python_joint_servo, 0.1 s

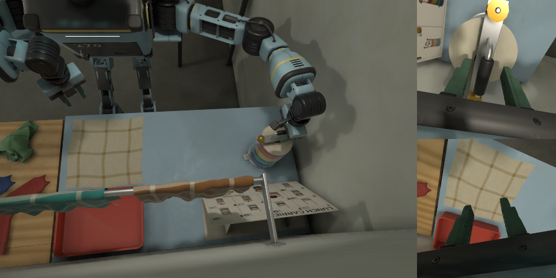R joints 146 25 -93 115 -62 87 55, 372 -57 322, 0 1 -100, -56 83 1, 40. L joints 134 68 -99 57 92 -99 -96, 502 638 255, -1 0 -100, -100 -9 1, 45. Torso joints 403. Base. Camera 832 251 1106, -35 13 -93, 10 99 10
right.servo_j([2.553, 0.438, -1.620, 2.006, -1.081, 1.525, 0.955])
right.gripper.move(0.040)
left.servo_j([2.339, 1.183, -1.735, 0.990, 1.605, -1.733, -1.680])
left.gripper.move(0.045)
torso.move(0.403)
base.move(0.000, 0.000, 0.000)

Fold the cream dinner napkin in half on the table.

right.servo_j([2.554, 0.438, -1.619, 2.007, -1.080, 1.525, 0.955])
left.servo_j([2.363, 1.172, -1.723, 0.972, 1.594, -1.768, -1.688])
